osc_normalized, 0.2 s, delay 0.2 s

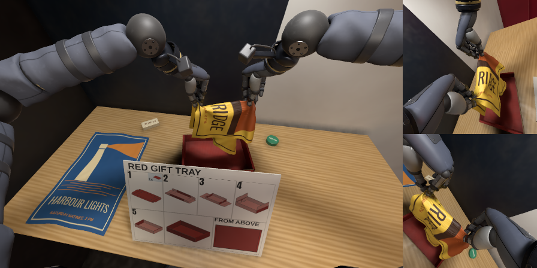R 533 -146 1137, -9 -2 -100, 95 29 -9, 0, tips 15 38 125, 21 53 126, 3 51 127, -13 47 122, -28 49 109. L 525 14 1137, 0 0 -100, -61 79 0, 0, tips 16 -40 125, 24 -54 127, 4 -51 125, -13 -47 122, -28 -49 109. Base. Head 0 49. Camera 128 0 1440, 66 0 -75, 0 -100 0

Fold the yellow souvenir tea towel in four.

[0.000, 0.000, 0.000, 0.000, 0.000, 0.000, 1.00, 0.000, 0.000, 0.000, 0.000, 0.000, 0.000, 0.000, 0.000, 0.000, 0.000, 0.000, 0.000, 0.000, 0.000, 0.000, 0.000, 0.000, 0.000, 0.000, 0.000, 0.000, 1.00, 0.000, 0.000, 0.000, 0.000, 0.000, 0.000, 0.000, 0.000, 0.000, 0.000, 0.000, 0.000, 0.000, 0.000, 0.000, 0.000, 0.000, 0.000, 0.000, 0.000]
